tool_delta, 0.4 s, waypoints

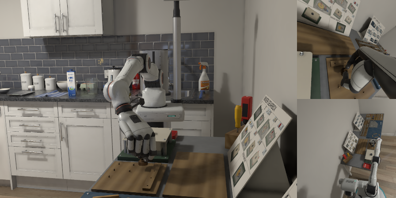R -32 429 1092, 0 100 0, 61 0 -79, 4, tips 24 47 154, 25 82 157, 9 62 91, -14 58 81, -31 59 73. Base. Camera 471, 0 17 99, 100 2 0

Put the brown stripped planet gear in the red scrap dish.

R535471439500500494496t501510496i501491496m500501498r499502499l500501499 B500500500
